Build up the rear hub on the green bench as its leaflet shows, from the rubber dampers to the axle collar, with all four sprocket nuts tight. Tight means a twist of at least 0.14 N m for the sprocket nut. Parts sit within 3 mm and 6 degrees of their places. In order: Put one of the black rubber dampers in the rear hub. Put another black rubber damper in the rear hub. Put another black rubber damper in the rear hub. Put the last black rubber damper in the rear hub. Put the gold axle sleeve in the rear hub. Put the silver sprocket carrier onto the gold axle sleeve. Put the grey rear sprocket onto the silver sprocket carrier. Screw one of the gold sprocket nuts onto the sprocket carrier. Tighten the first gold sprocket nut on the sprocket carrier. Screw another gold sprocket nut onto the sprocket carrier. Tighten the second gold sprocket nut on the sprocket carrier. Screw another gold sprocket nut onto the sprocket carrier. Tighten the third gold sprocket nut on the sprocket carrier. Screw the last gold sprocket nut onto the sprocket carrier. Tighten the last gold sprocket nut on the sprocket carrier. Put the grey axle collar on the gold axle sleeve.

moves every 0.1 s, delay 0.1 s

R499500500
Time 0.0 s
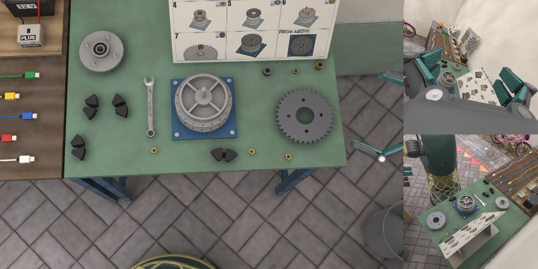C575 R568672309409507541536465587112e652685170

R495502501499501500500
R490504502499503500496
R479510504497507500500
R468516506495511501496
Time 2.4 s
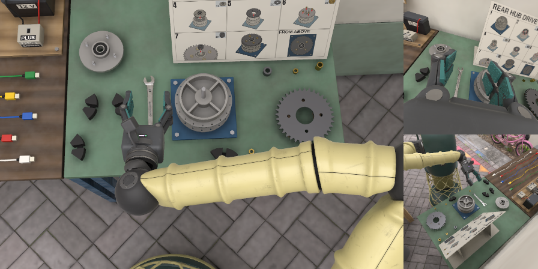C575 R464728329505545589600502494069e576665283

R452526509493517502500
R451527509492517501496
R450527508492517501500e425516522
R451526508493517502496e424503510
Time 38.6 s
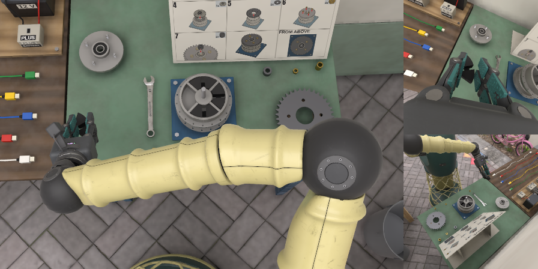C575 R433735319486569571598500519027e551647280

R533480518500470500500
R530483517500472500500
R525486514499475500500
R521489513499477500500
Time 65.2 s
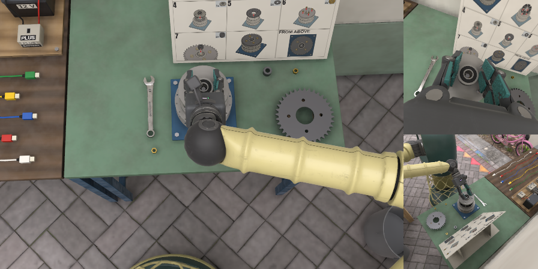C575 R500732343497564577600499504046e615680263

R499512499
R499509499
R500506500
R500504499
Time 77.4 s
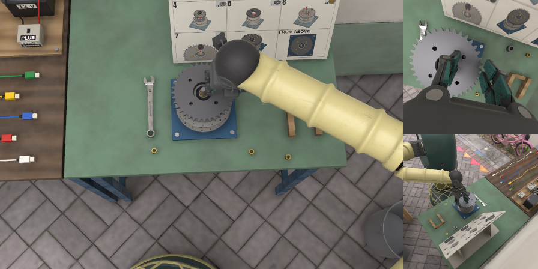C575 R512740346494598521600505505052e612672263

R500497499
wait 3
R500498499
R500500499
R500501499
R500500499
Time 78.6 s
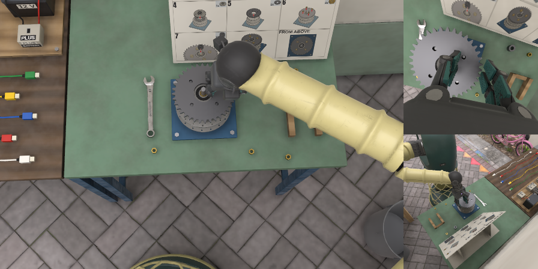C575 R512741346493598520600506505052e612673263

hold
R500497500500500501500
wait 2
R499498499
R499500499500500500510
R499500499500500500506
hold
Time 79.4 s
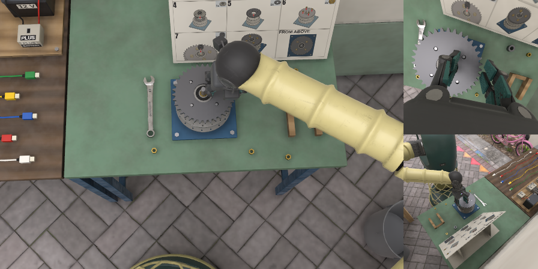C575 R512741346494598521600505505059e612672263

hold
hold
hold
R499494500
R499486500500500499500
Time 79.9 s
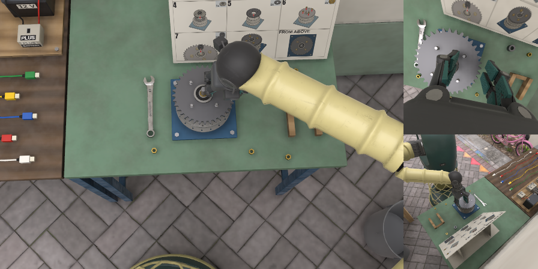C575 R512741346493598520600506505058e612672262

R497474499501499499500
R494468496503498500497
R485477488506495502500
R475491480511492503494
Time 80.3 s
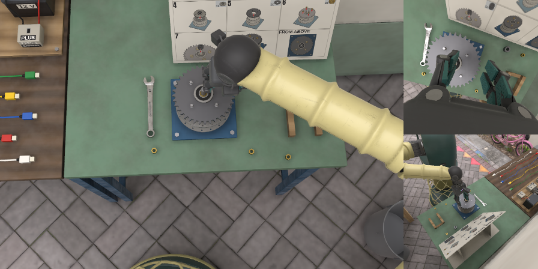C575 R511732345494597522600505507058e611668261

R465503471515488504500e509502492
R457509465518485505496e509506495
R454511463520483506500e506506498
R453512462520483506500e503507502
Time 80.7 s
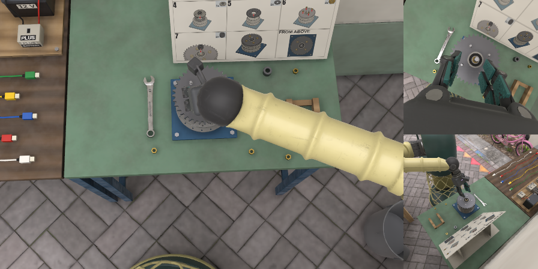C575 R496731333483590541597507525048e614667258

R454513462519483506497e500511508
R457514464519484506496e498517513
R465520471515487505500e496523518
R474530479511490504500e495532522
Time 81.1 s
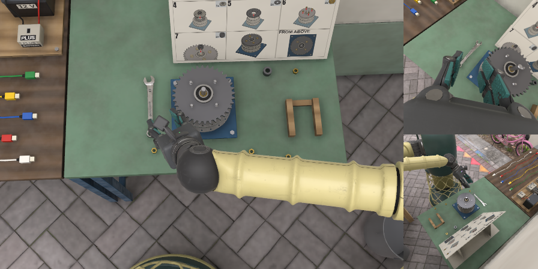C575 R476736317464572559587503550044e613671261

R485539489506494502500e497538522
R494542496502498501500
R498533498
R500521499
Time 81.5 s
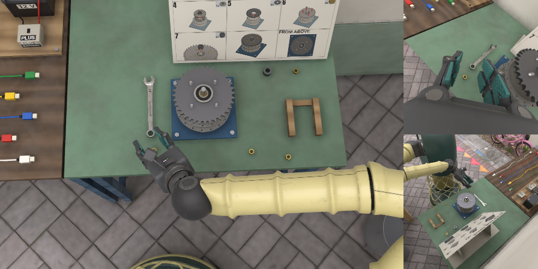C575 R469752311456565562582500558044e611686270

R500510500
hold
hold
hold
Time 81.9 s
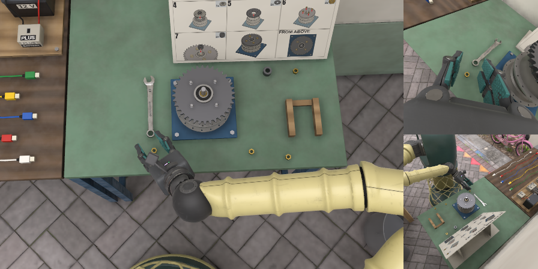C575 R469758311456564562582500558044e611691272

R500500500
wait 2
R499505502500500500490
R497510504500500500482
R497515506
R497516505
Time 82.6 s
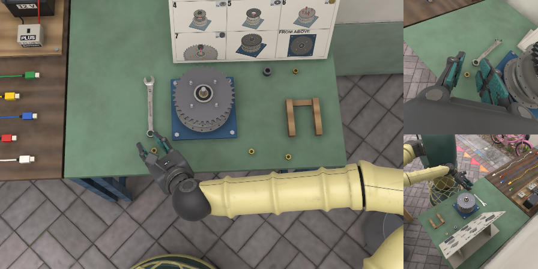C575 R468761312456565562582500558027e610694274

R498514502501500501500
R499512500
R500507500
hold
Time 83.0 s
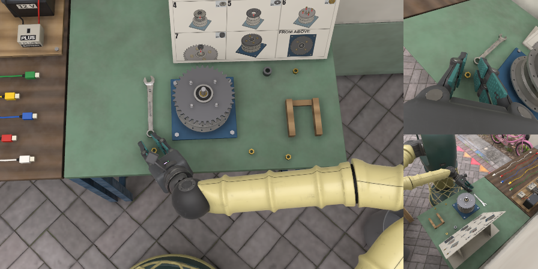C575 R468767313455564563582500558026e610699275

hold
R500499500500500500474
hold
hold
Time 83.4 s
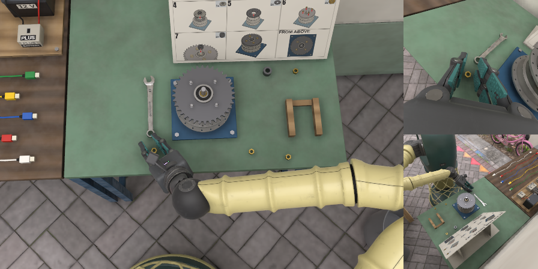C575 R468767313455564563582500558020e610699275

hold
hold
hold
R499494499
R499486500
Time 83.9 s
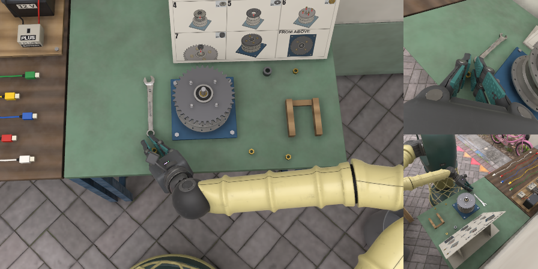C575 R468767313455564563582500558012e610699275

R500473500
R500461500
R501452500
R504449501e504461479
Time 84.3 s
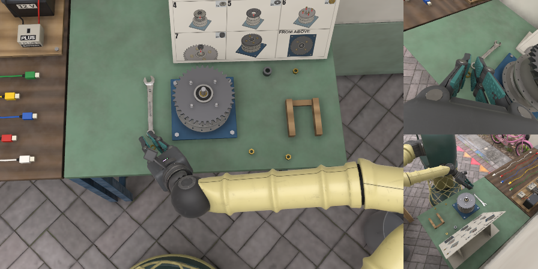C575 R468753313455564563582500558012e610684270

R512455505e512469474
R523465510500500500500e519479469
R536476515e529491463
R545485518e534501460
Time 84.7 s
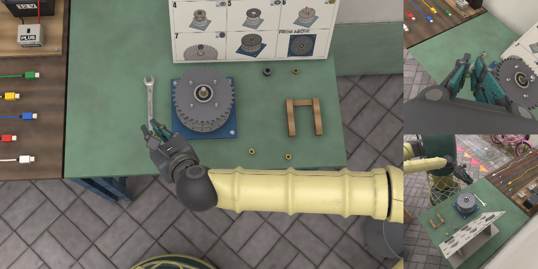C575 R473736316456564563582500558012e615675261

R550489521500501499500e534505460
R550491521
R546492519
R540494517
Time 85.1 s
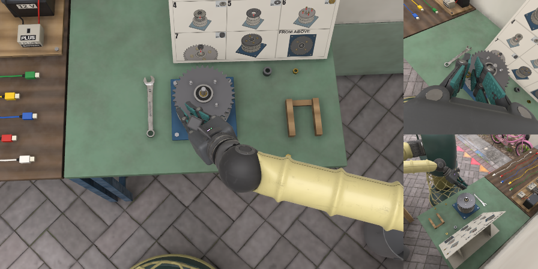C575 R495731324456564563582500557012e630677243

R529501512
R517508508
R507512504
R501513501
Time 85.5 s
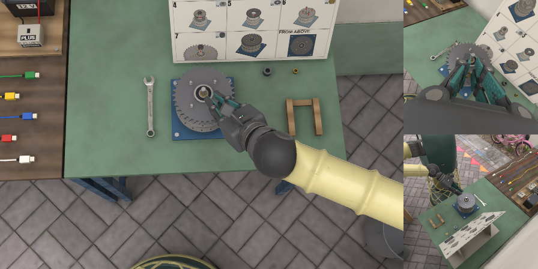C575 R508731330456564563582500557012e637680234

R499508499
R499503499
hold
hold
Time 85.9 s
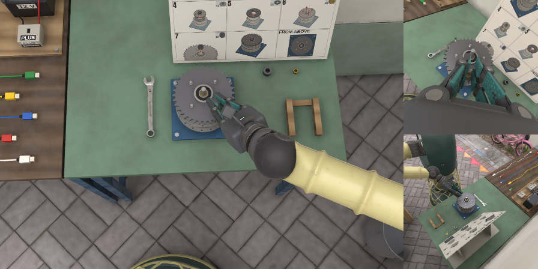C575 R508735330457564563582500557012e637681235

hold
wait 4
R499500506
R497501512
R496502514
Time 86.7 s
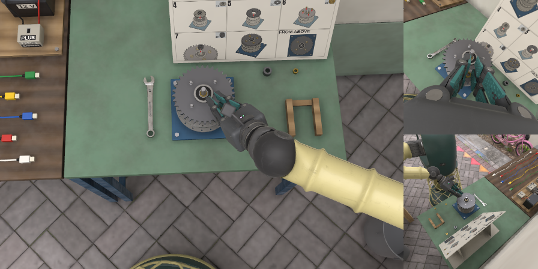C575 R508735332457564563582500557012e637681235

R497503513e496504510
R499505507e499506506
R500507502e500506503
R499507500
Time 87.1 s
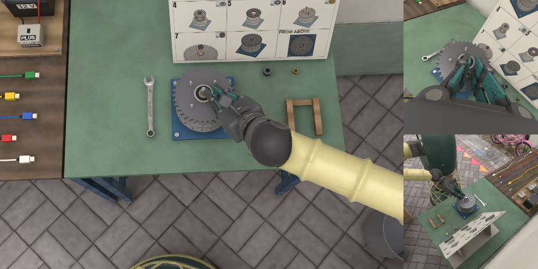C575 R507737336457564563582499557012e635683239

R499505500
hold
hold
R500502500499513500500
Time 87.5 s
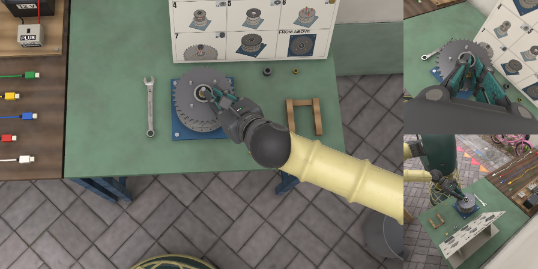C575 R507738336457564563582500557012e635684240

R500502500499526500500
R499502500499530500500e478492529
R499502501500530500500
R499502501500530500500
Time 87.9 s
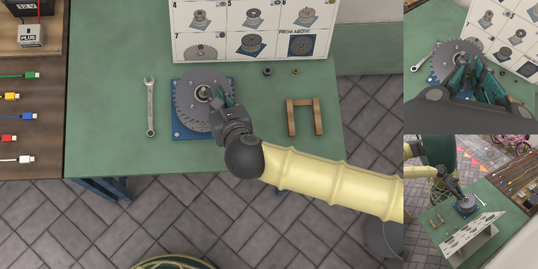C575 R508738336487564575598499518012e626680251

R499502501500528501500
R499500501500518501500
R499498501
hold
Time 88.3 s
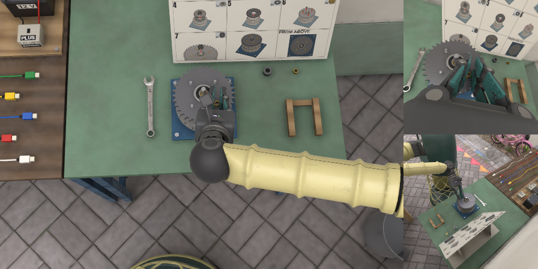C575 R508738336507564576600499491012e617675259

hold
R499500500
hold
R499500500500500500500
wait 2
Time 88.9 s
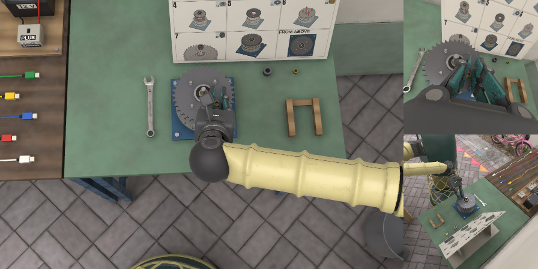C575 R508738336507565576600499491012e616675260

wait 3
R499500500500500500510
R499500500500500500506
hold
hold
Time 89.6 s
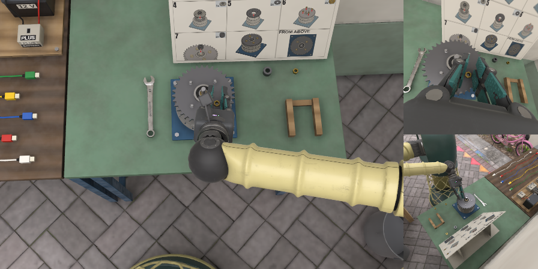C575 R507738336508565576600499491018e616675260

hold
R500496500
R500491500499501501500
R501492501495504503500
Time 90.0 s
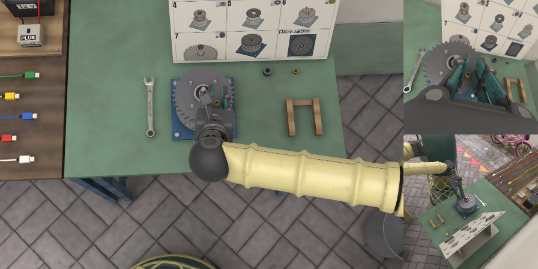C575 R507737336507565576600499491018e616674260

R502497503491507506504
R504501504485510510500
R506503505480514513504
R506503505478516514500
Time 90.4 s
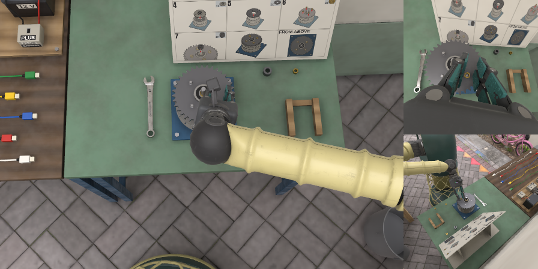C575 R509736337508578562597508477024e616674259

R506504506477516514500e500514508
R506504506477516514500e501517508
R506504505477516515504e500517508
R505503505480514513500e501516507
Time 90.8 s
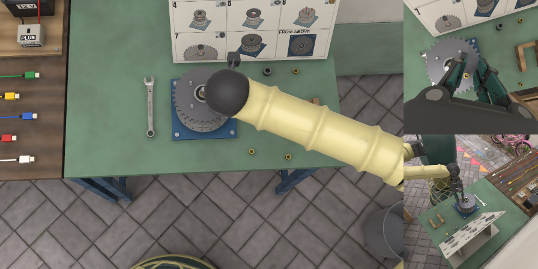C575 R512738340500595530585516450027e616679262

R504502504484512510500e501514506
R502504503489508507500
R501508501495504503500
R500507500
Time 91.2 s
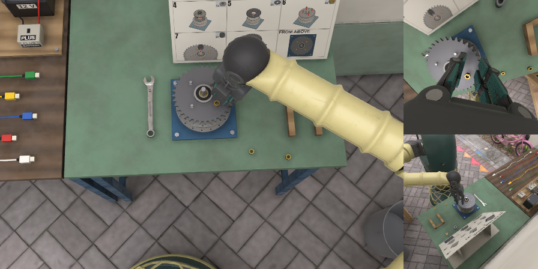C575 R513740341490599509574514434028e617686265

R500503500500500500500
R500500500
hold
hold
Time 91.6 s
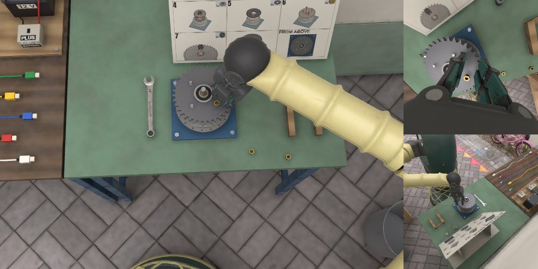C575 R513741341490599509573514434028e617686265

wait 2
R496500503
R490500503500501500500
R480501491
R473500476
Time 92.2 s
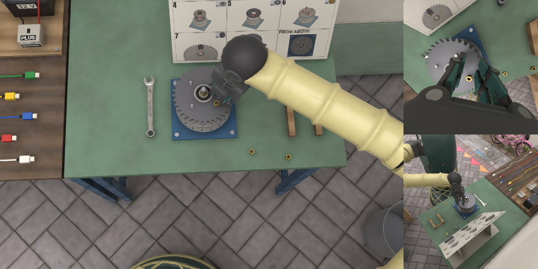C575 R511741341490599509573514433029e615685267

R471499470
R481499476e499498500
R511500505e509506494
R539501533e514511491
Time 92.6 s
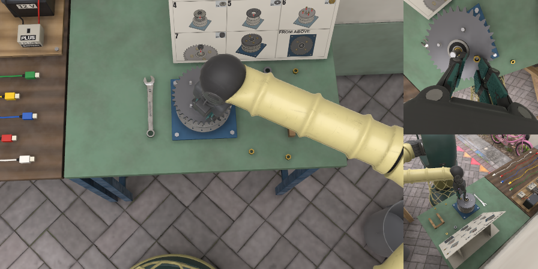C575 R502741332490599510573514433028e614684266

R530502531e507510497
R502501513
R480499492
R472498477
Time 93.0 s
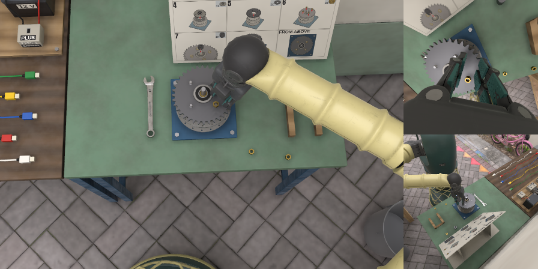C575 R512742342489599509573514433028e615686266

R472499470
R481500477
R511501505e508507496
R538501532e514515493
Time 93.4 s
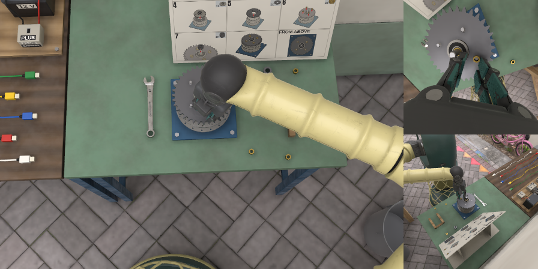C575 R502741331490599510573514433028e613682267

R530502531
R502500514
R479498492
R472499476
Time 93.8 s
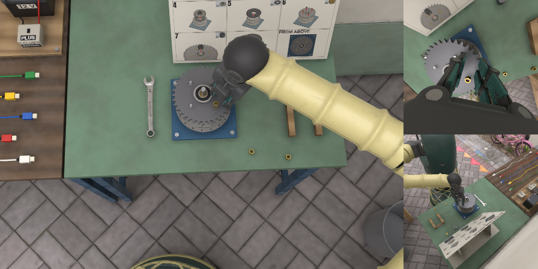C575 R512742342489599509573514433028e615686266

R471500469
R480500476
R511501505e509507495
R539501533e514514493
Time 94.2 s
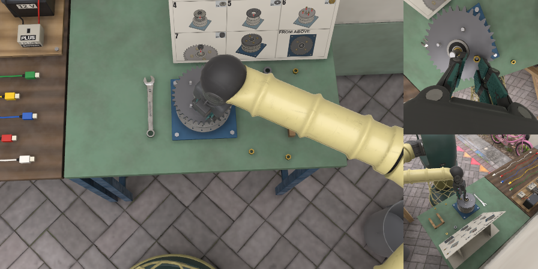C575 R502742331490599510573514433028e614684266

R530502532
R502500514
R479498492
R472499476
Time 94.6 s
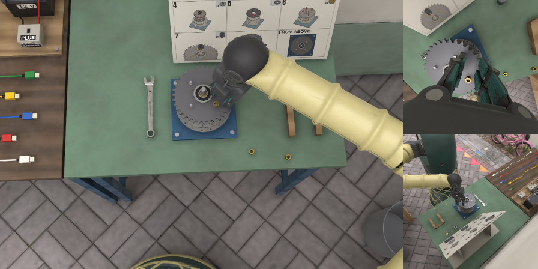C575 R512742342489599509573514433028e615686267

R471500469
R479500475e499498500
R500499492499500500500
R520500509497500499500
